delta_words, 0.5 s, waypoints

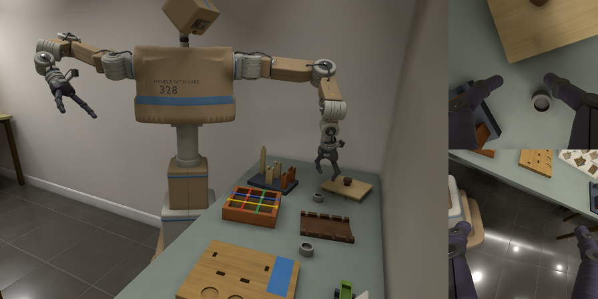R -513 214 992, 61 67 -41, -25 -32 -91, 126, tips 0 -74 146, 0 74 147. L 444 498 1114, 16 96 24, 51 13 -85, 50, tips 0 34 146, 0 -33 146. Base. Camera 596, 0 33 94, 100 -1 0

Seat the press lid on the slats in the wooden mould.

R right 0 tipaway 0 L right 111 down 11 away 40 tipaway 4 ccw 15 tipright 16 open 1t500501500i500499500 B500500500
